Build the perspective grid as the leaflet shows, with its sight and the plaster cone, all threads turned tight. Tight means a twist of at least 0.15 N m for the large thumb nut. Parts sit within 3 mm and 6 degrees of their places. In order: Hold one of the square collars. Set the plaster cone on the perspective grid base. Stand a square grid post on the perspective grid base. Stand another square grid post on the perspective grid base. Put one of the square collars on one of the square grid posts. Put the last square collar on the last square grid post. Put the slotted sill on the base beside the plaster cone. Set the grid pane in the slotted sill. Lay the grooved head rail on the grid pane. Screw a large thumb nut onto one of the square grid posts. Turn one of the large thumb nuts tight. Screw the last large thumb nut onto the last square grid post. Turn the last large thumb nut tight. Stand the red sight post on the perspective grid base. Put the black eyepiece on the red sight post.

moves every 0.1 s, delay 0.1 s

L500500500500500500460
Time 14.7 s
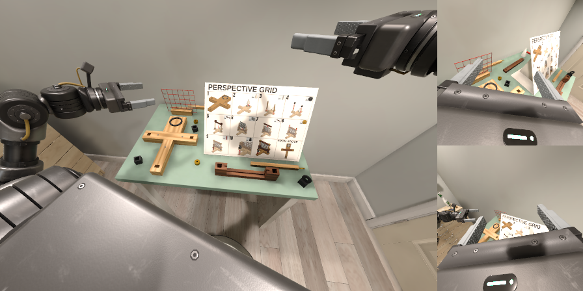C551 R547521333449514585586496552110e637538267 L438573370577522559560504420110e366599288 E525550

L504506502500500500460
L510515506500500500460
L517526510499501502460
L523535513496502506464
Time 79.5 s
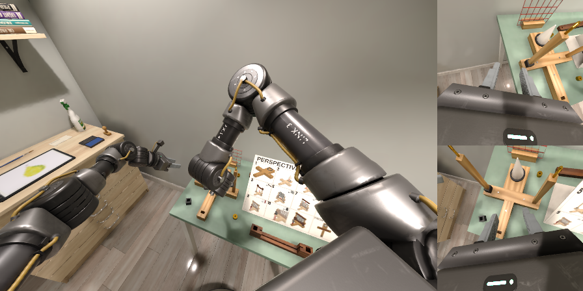C539 R500638351494581558599497515052e523534344 L445647389552570549569499427043e412582295 E477539

R493501498501483491500
R493501497501483491500
R494501498501483491500
R495502498502483491500
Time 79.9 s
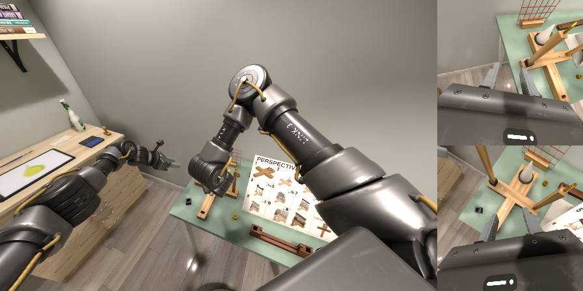C539 R497638350491582557591484538052e524534344 L445647389553570548568500427043e413582295 E477539

R495503499502483491500
R494503498502483490500
R494503498502484490500
R494504498502484490500
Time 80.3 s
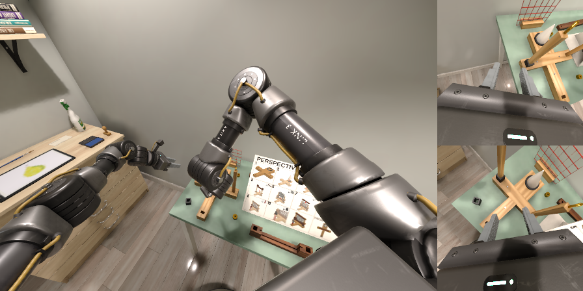C539 R495639350488582556576471559052e523535344 L444647389553570548568500427043e412582295 E477539

R494504498503483490500e494501498
R494504498503483490500e494501498
R494504499503484490500e494502498
R494505499503484490500e494503498
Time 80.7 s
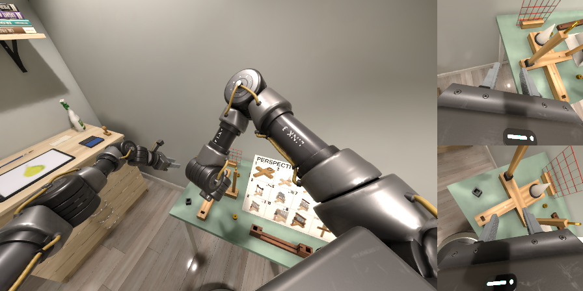C539 R492641349486581556554458573052e521536343 L444647389553570548568500427043e412582295 E477539

R494505498503484490500
R495505498503484489500
R494505499503484489500e498509501
R494506499503486490500
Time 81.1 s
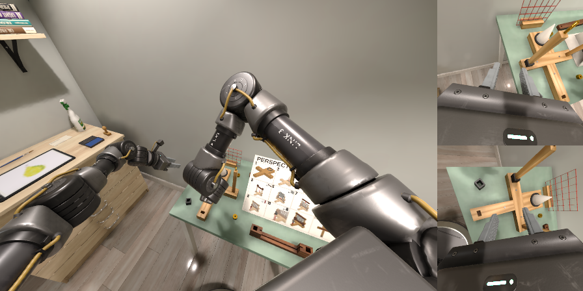C539 R490643348485581557529449581052e518538342 L445647389553570548568500427043e412582295 E477539

R497504499502491494500
hold
hold
R498502500501494496500
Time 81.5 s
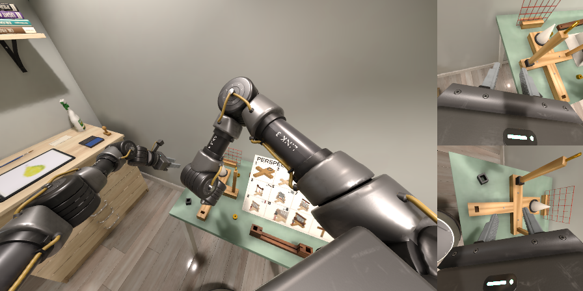C539 R488645348485581557512444582052e517540342 L445647389553570548568500427043e412582295 E477539

R496505499502487491500
R494507499503484489500
R494506499503485489500
R494506499503485489500e498512501
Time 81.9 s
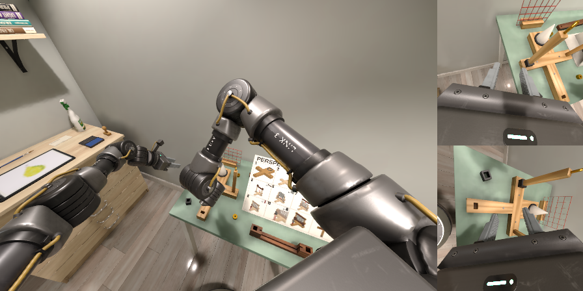C539 R487646348485581557494442581052e515542341 L444647389553570548568500427043e412582295 E477539

R494506499503485488500e500513502
R495507500503484488500
R494507500503484489500
R494506499503485489500
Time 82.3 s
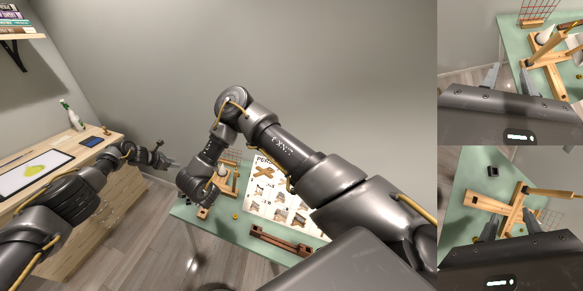C539 R484649348486581557467442574052e514546341 L445647389553570548568500427043e412582295 E477539

R494506498503485489500
R494506499503485489500
R494506500503485489500e496509499
R495507500503485488500e499513501
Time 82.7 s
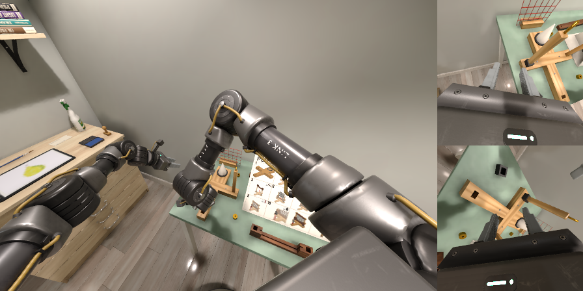C539 R482652347486580558442446561052e511548340 L445647389553570548568500427043e412582295 E477539

R495507500503484488500e499510500
R494506500503484489500e496506498
R494505500503485489500
R494505499503485489500e494505497
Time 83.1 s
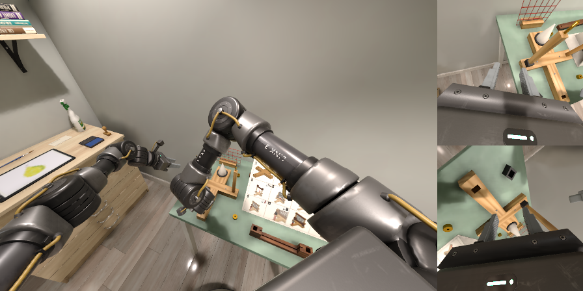C539 R479655347486580558422455543052e510552339 L444647389553570548568500427043e412582295 E477539

R494506499503484488500e500511500
R494506500503484488500e500512501
R495506501503485489500
R494505500503485489500
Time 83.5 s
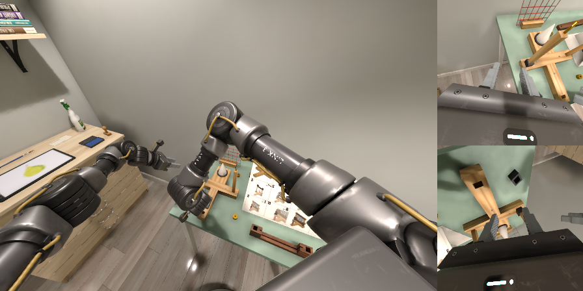C539 R477657347487580559408468522052e509555339 L445647389553570548568500427043e412582295 E477539

R493506499503485488500e494507498
R489510500503486487500e495515498
R484515502503488487500e489518493
R475520505504491488500e483527486
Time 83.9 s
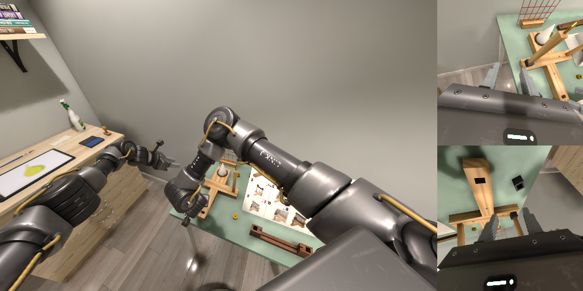C539 R474660348488579560401484501052e507559338 L444647389553570549568500427043e413582295 E477539

R469523507505494490500e482532484
R476521507504496494500e490533487
R486517506503497497500e499527494
R495510504
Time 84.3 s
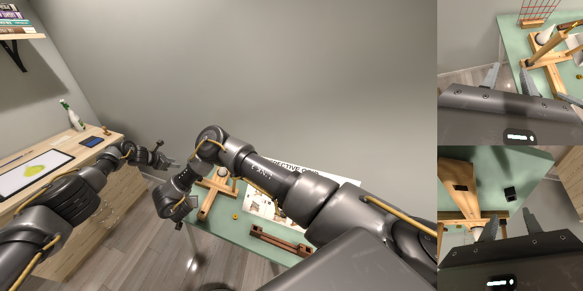C539 R463669350493577563400499490052e501571332 L445647389553570548568500427043e413582295 E477539

hold
hold
R500499500500500500500
L499500499
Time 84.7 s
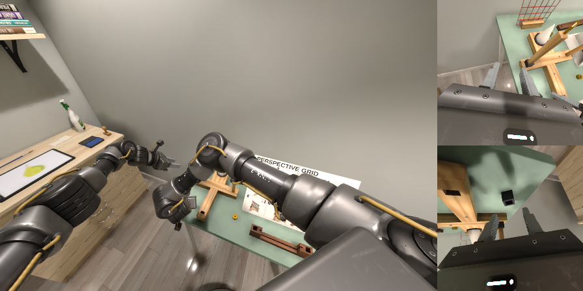C539 R461672351493577564401500489052e501575331 L444647389553570548568500427043e412582295 E477539

R500500500
hold
R500506502
R500516506
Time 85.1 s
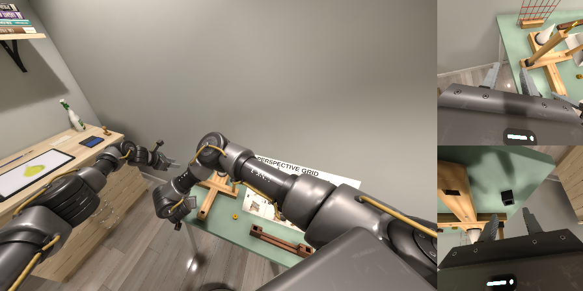C539 R462672351493577564401500489052e501575331 L444647389553570548568500427043e412582295 E477539

R499523509e509523500
R499525509e510525500
R500522508e507519499
R500516506
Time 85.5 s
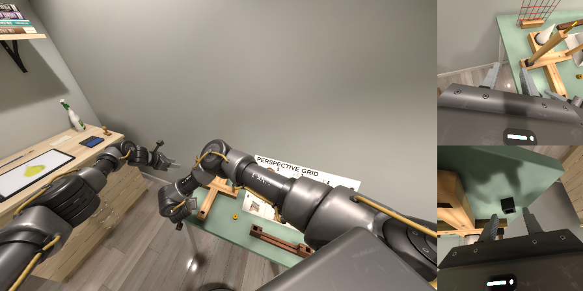C539 R461680354493577564401500489052e504582331 L444647389553570548568500427043e412582295 E477539

R500509503
R500504501
hold
hold
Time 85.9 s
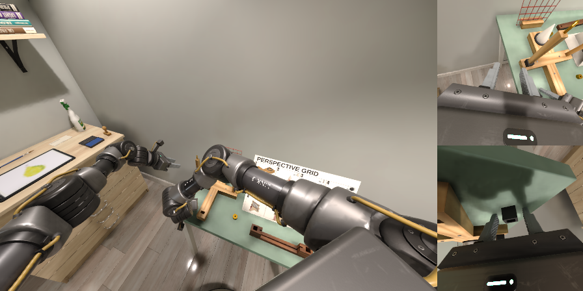C539 R461685356493577564401500489052e504586330 L444647389553570548568500427043e412582295 E477539

R500500500500500500460
R500500499500500500460
R500500499500500500460
R500499500500500500460
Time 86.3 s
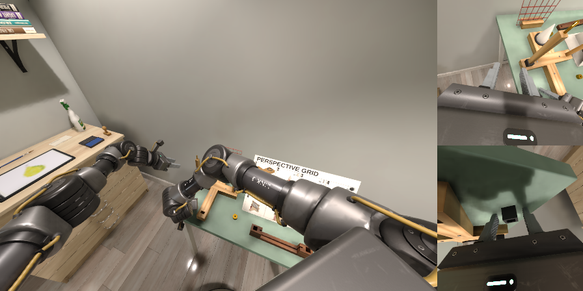C539 R461685356493577564401500489050e504586330 L444647389553570548568500427043e412582295 E477539

R500499500500500500465
hold
R500497500
R500490500
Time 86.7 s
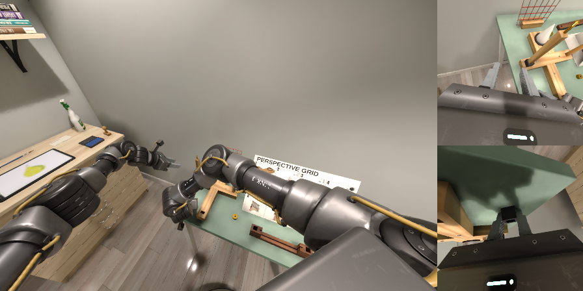C539 R461685356493577564401500489026e504586330 L444647389553570548568500427043e412582295 E477539

R500483500
R500478499
R500479500
R500483500
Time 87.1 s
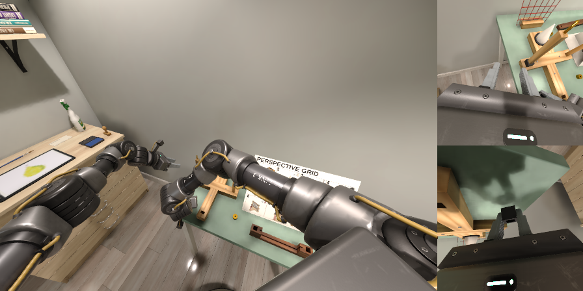C539 R461678356493576564401500489026e504581332 L444647389553570548568500427043e412582295 E477539

R500489500
R501495500
hold
hold
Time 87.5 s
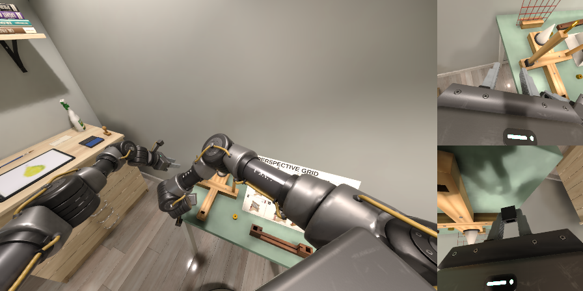C539 R461674356493577564401500489026e505577333 L444647389553570548568500427043e412582295 E477539

hold
R501486500
R504470501
R510456503
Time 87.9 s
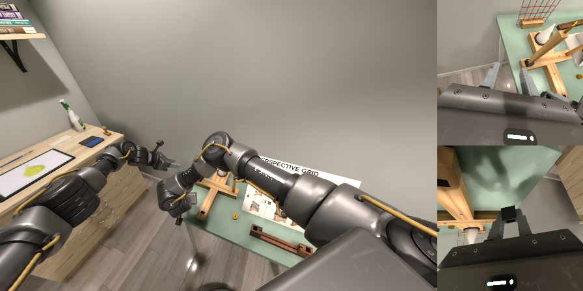C539 R462670356493576564401500489026e505576334 L444647389553570548568500427043e412582295 E477539

R517450504500501500500e508451513
R525447506500503500500e506439507
R530450506500504500500e506436503
R536454507500507499500e513443503
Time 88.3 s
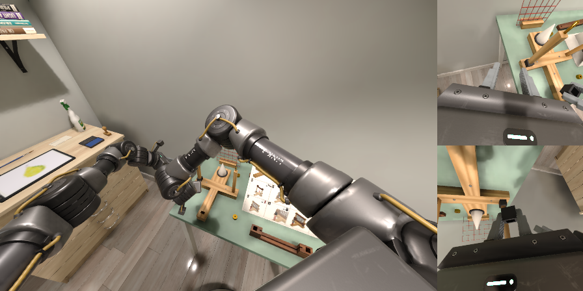C539 R469649358493576564400499491026e508557338 L444647389553570548568500427043e412582295 E477539

R540457508500508499500e516447501
R545461510500509499500e519451500
R548465510499510499500e527458503
R551469510499510500500e534466506
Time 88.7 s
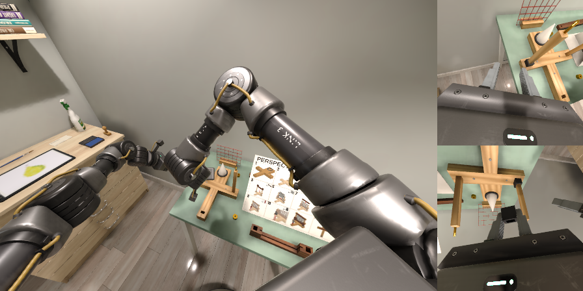C539 R486632361500576565400500501026e514534339 L444647389553570548568500427043e412582295 E477539

R553472510500510500500
R555477511500511499500
R555482511500513499500
R550492510500514500500e528489503
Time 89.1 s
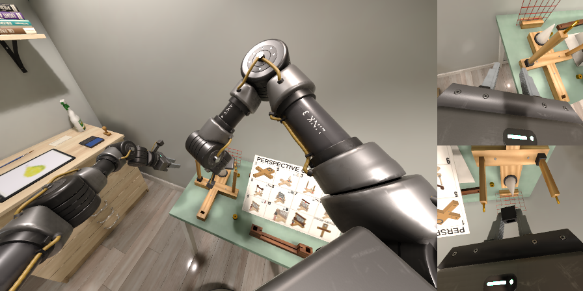C539 R508621366510577563401500516026e530522342 L444647389553570548568500427043e412582295 E477539

R541502507500515500500e511492499
R526509504500513499500e498500499
R511513501500509499500e492509502
R503511500e493509502
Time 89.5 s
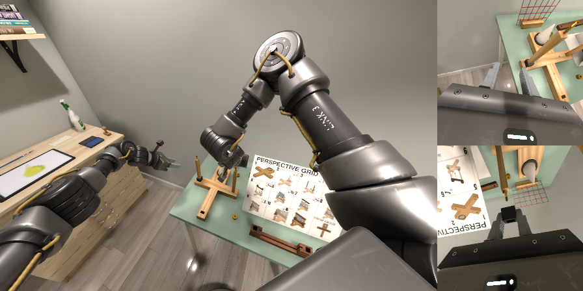C539 R522622369522577560406500535026e537519343 L444647389553570548568500427043e412582295 E477539

R500504500500502500500e497504501
Re499501500
hold
hold
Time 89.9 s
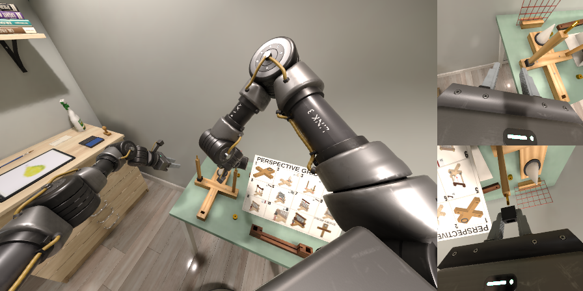C539 R523624369524577560407500537026e535521343 L444647389553570548568500427043e412582295 E477539

hold
R500510500500499500500
R500519500
R500523500500499500500
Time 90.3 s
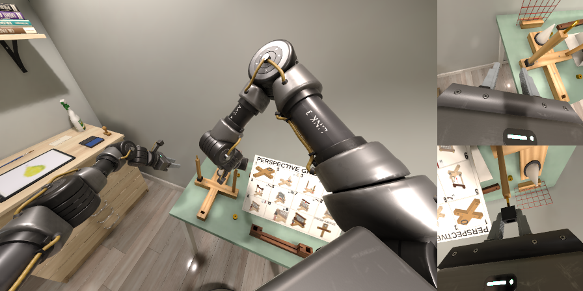C539 R523627369524577560407500537026e535523344 L444647389553570548568500427043e412582295 E477539

R500521500
R500521500
R500524499
R500532500
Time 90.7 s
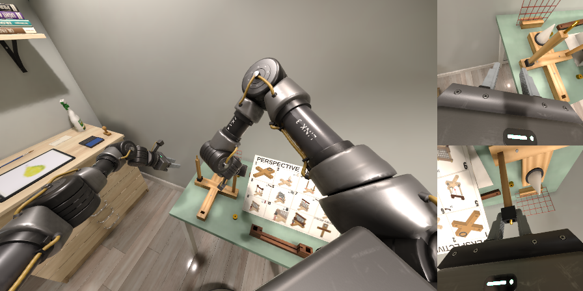C539 R523636369523577560407500536026e532531346 L444647389553570548568500427043e412582295 E477539

R500541500
R500547500
R499547500e498549505
R500546499e502547503
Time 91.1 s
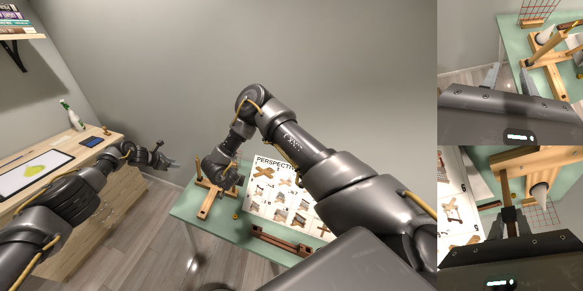C539 R523654369524577560407500536026e529546348 L444647389553570548568500427043e412582295 E477539

R500545499e507547503
R500539500e511542502
R500533500
R500523500
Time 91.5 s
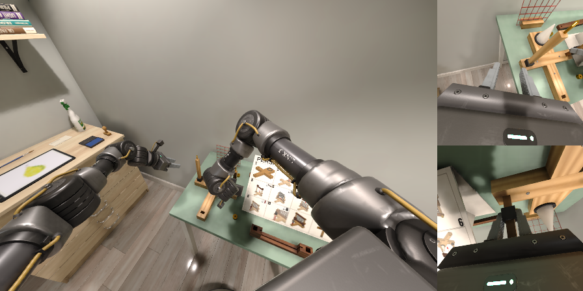C539 R523670369524577560407500536026e531566349 L444647389553570548568500427043e412582295 E477539

R499515499e504516499
R500507499e506510500
R501502499500501500500
hold
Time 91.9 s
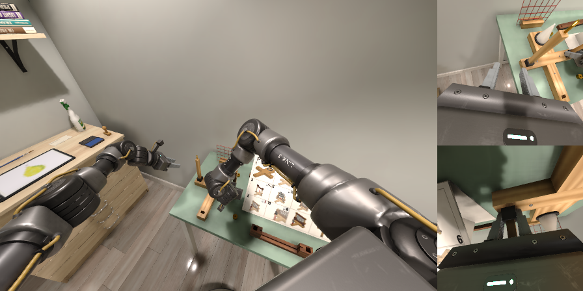C539 R523677369524576560407500536026e533573349 L444647389553570548568500427043e412582295 E477539

hold
hold
hold
R500500500500500500517
hold
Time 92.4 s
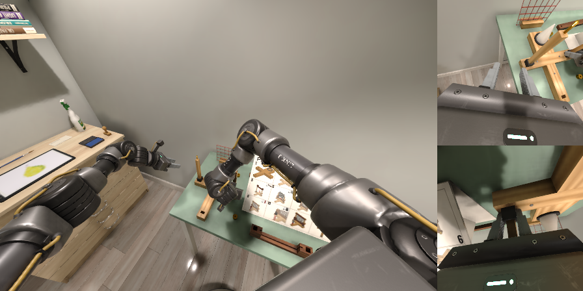C539 R523677369524577560407500537026e533573349 L444647389553570548568500427043e412582295 E477539

hold
hold
hold
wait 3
R497490493
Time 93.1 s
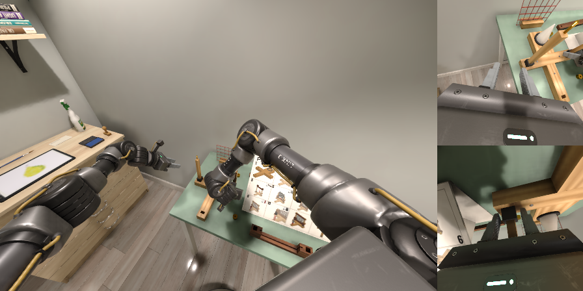C539 R523677369524577560407500537043e533573349 L444647389553570548568500427043e412582295 E477539

R494480485500500501500
R491473480499503504500
R491470480499507508513e491472500
R492464482498510510500e489455500 Le500501500
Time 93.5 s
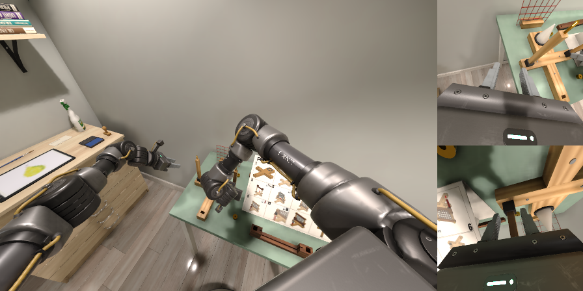C539 R520669362522578558408497540043e531569349 L444647389553570548568500427043e412582295 E477539

R494458483496512511500e496449500
R497452482493513509500
R501451481492513507500e516446500
R510460479490514505500e521453499
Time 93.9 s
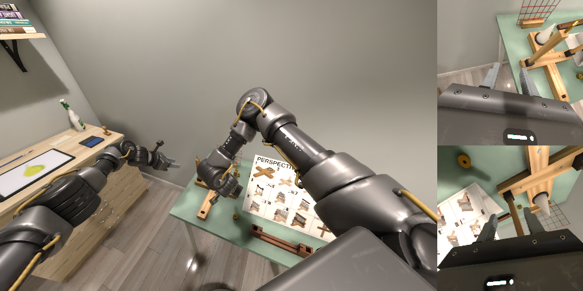C539 R518650355520585549417488555056e531549349 L444647389553570548568500427043e413582295 E477539

R519472476489515505500
R527491475489515506500
R532508477490515506500
R533519478490516507500
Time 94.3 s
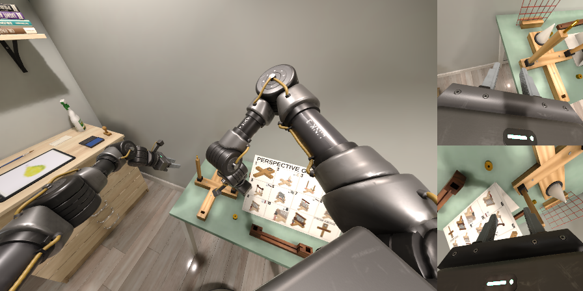C539 R527642346521592533431490572056e542535350 L444647389553570548568500427043e413582295 E477539

R531524479491516507500
R529525479492516508500e552529505
R526524480493516508500e556532502
R524522481493516508500e556530498
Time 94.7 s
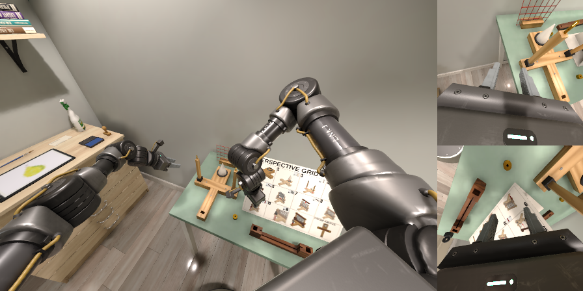C539 R539651337517597516451494587056e562543353 L444647389553570548568500427043e412582295 E477539

R522520483494516508500e555528493 Le502499501
R520518483495516508500e554528489
R518517483495516508500e555530484
R516514484495517508500e553526480
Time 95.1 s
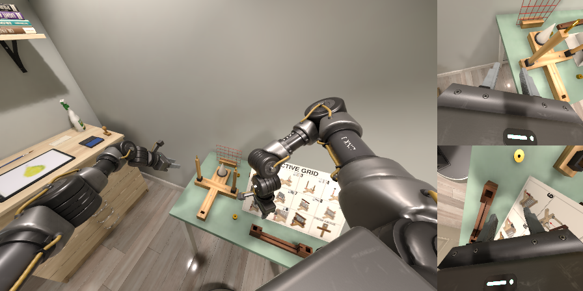C539 R548660329508600505473497596056e584556351 L444647389553570548568500427043e413582295 E477539

R516514484495517508500e552523477
R514511485495517507500e545515478
R514510484496517508500
R515510481498516509500
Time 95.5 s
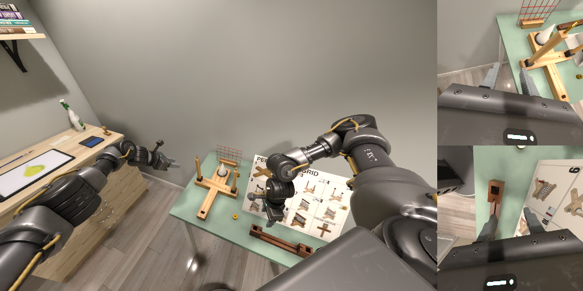C539 R554665323498600497497503600056e605565342 L444647389553570548568500427043e412582295 E477539

R516510478500516510500
R516508477502516510500
R515506478503515510500
R512504480504514509500
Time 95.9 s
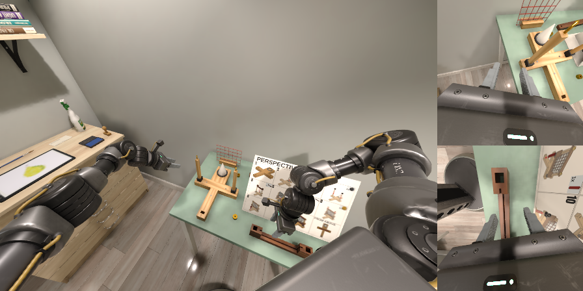C539 R561669314483599500520503598056e624570328 L444647389553570548568500427043e413582295 E477539

R508503484505513507500
R504505489504510505500
R502507493503507503500
R500505497501504502500
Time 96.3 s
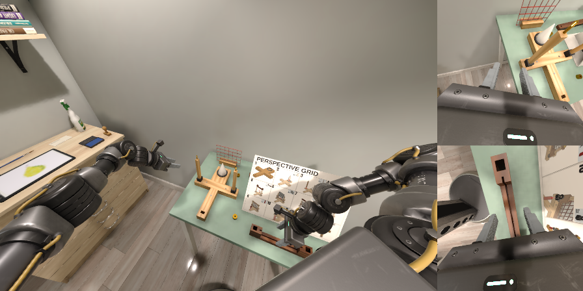C539 R564671309475596509536500593056e636571315 L444647389553570548568500427043e413582295 E477539

R500502499
hold
hold
hold
R498512500
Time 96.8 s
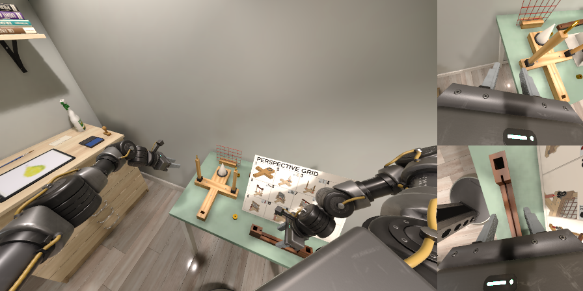C539 R564672308474596510538500593056e637571313 L444647389553570548568500427043e413582295 E477539

R496523501
R496528502
R497525502
R498519501
